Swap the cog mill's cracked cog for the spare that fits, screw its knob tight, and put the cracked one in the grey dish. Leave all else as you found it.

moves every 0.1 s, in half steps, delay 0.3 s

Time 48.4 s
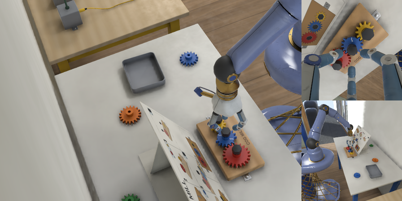C551 R522797463500600500586500552041t500471647i525514646m476514646e581684486

R499512502t500501500
R499528502
R499536502
R500538500t500503500i498499500m502499500
R500532500499500502500t500508500i493496500m507496500
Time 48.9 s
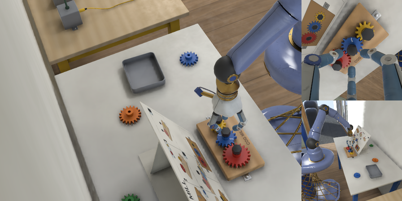C551 R522798463500600500586500551041t500471647i525514646m476514646e581684485

R500524500t500503500i497499500m502499500
R500512500t500507498i491495497m509495497
Rt500502500i498499500m502499500
Rt500504501m503498501
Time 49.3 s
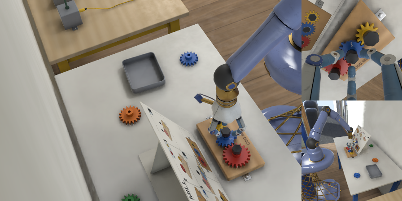C551 R522806463500600500586500551035t500475647i523513647m477513646e578688482

Rt500504499i495497498m504498499
R500500500500498500500t500513493i482490490m516491490
R499500502500494500500t500519489i475485484m524486484
R499500502500488500500t500515492i480488488m518489489
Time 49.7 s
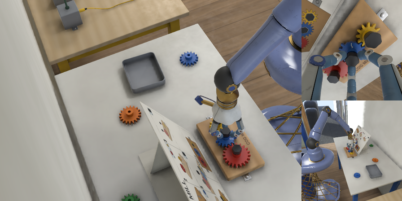C551 R522808463500600500586500552027t500479647i519511646m482511646e578688482

R500498500500484500500t500514493i481489489m518490490
R500498500500482500500
R500498500500482500500
R500498500500482500500t500515492i481486488m521491488
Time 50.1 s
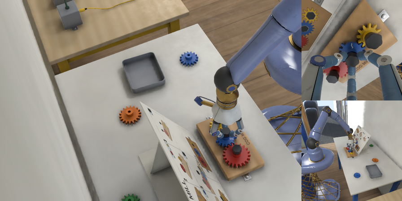C551 R522808464500600500583500556023t500481645i517510645m483509645e577688482

R500498500500482500500t500517491i479484487m524490486
R500498500500482500500t500520489i478482484m527489483
R500498500500480500500i477480483m529490482
R501498498500476500500t500521488i478480483
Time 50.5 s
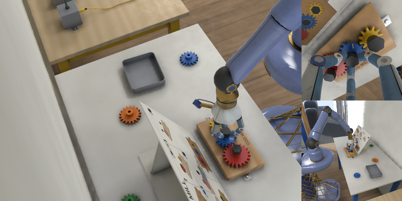C551 R522808464500600500575500566023t500481645i516512645m482508645e576688483

R501498498500474500500i479479483m530492481
R501498498500472500500
R503498499500468500500i480478483m531492481
R500498500500466500500
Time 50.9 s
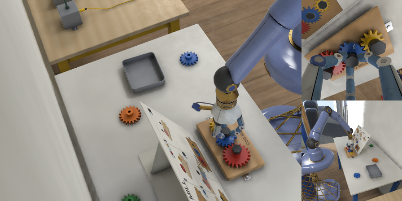C551 R522808464500600500564500577022t500481645i514513645m481506645e575687484

R500498500500466500500
R500498500500470500500
R500498500500482500500t500520489i475482482m527488482
hold
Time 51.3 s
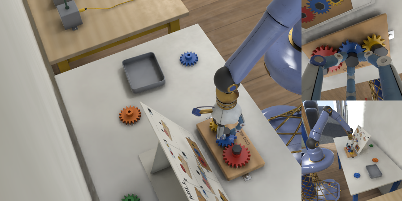C551 R522808464500600500545500589022t500482645i516511645m483509645e574687486

Ri472484482m524486483
hold
R497498501500496500500t500519490i474485484m523486485
R497496501500478500500t500517491i476487485m521487486
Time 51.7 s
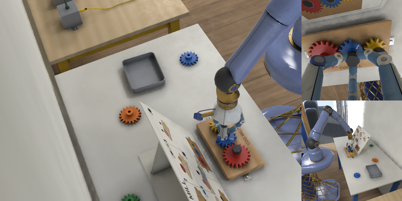C551 R522808463500600500532500595022t500482645i519508645m486512644e573686487

R496496502500454500500t500515492i478487487m520488488
R499498502500426500500t500514493i479487488m519490489
R499498502500404500500i481488489
R497498501500394500500t500514493m518491489
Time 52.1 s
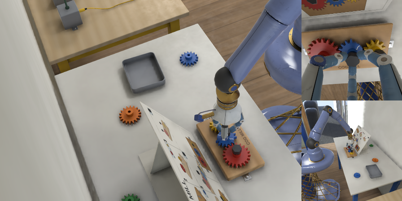C551 R522808463500600500520500598022t500482645i518510645m485510645e573686487

R497496501500392500500t500513494m518491490
R497496501500394500500
R497498501500394500500
R498498499500392500500i482489490m518492490
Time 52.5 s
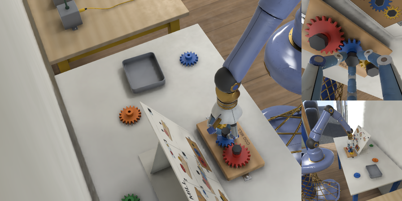C551 R522808464500600500450500587023t500481645i518510645m484510645e568684492

R498498499500392500500i483489490
R498498499500392500500
R498498499500398500500
R498498499500416500500
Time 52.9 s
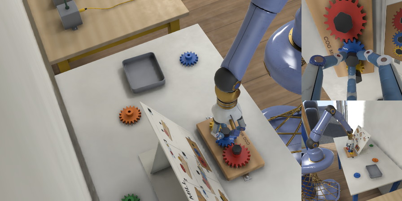C551 R522808464500600500403500524023t500481645i518510645m484510645e563683497

R498498499500440500500
R498498499500468500500
hold
R501498498500498500500
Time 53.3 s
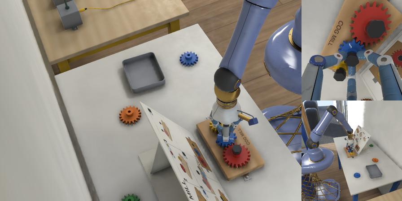C551 R522808464500600500410500456023t500481646i518510645m484509645e559683502

hold
R500498500500498500500
R501498498500480500500
R501498498500458500500
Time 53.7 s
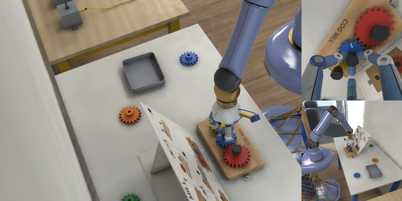C551 R522808464500600500415500448023t500481646i518510645m484510645e558683503

R501498498500430500500t500511495i485491492m515493492
R501498498500410500500t500513493i483490490m517492490
R501498498500400500500
R502498501500398500500
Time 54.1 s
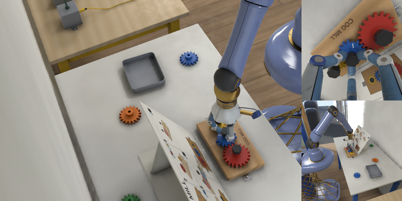C551 R522808464500600500429500430023t500481646i518510645m484510645e557684505

R502498501500400500500t500513494
R502498501502400501500
R502498501501398503500
R502498501500398500500
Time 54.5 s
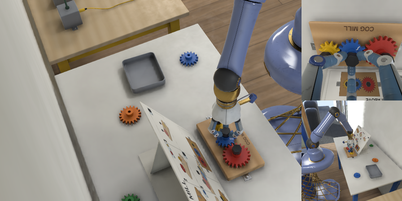C551 R522808464500600500496500400023t500481645i517510645m483509645e552685510

R502498501500400500500
R502498501502400501500
R502498501502400501500
R502500501500400500500
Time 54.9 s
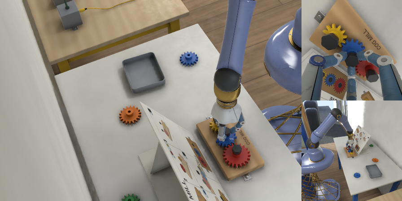C551 R522808464500600500567500426023t500481645i517510645m483509645e547686515

R501500503500400500500
R501498503502400501500i484489491m519494490
R501498503502400501500
R501500503500402500500t500510496i488491494m514495493
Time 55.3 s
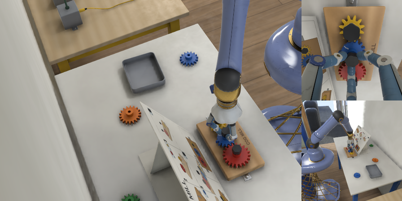C551 R522808464500600500600500493023t500481645i517510645m483509645e542689520

R501500503500422500500t500503499i496497498m505498498
R501500503500444500500t500499500i500501500m499500500
R501500503500470500500t500499500i501501500m499501500
R501500503500490500500t500499500i501501500m499501500
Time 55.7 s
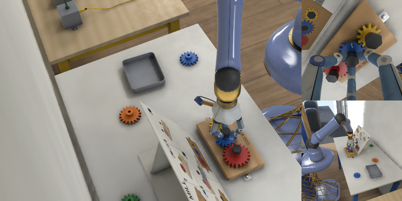C551 R522808464500600500579500562023t500480646i517510645m483509645e538694526

Rt500498500i502501500m499502500
Rt500498499i503501500m498502500
R500500500m499501500
R500498500500510500500i503502500
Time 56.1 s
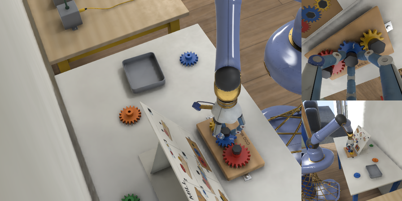C551 R522808464500600500565500576027t500478646i518511645m480510645e536695528

R499498497500532500500i503502500
R499496497500560500500
R498494499498586499500t500499501i501500501m499501500
R500494500498604499500t500498501i501500501
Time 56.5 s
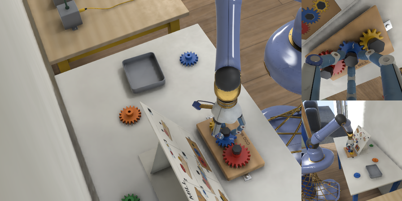C551 R522808464500600500570500571031t500476645i520512645m479511645e536695527

R500494500498608499500t500498501i501500501m498502501
R501496498500610500500
R502498501500610500500
R500498500498608499500t500499500
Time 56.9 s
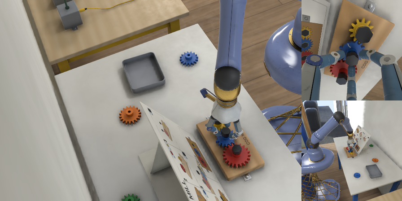C551 R522807464500600500599500512034t500475646i522513646m479512646e540691523

R499500502498608499500m499501500
R500500500499608497500
R500498500501608498500
R500500500500608500500
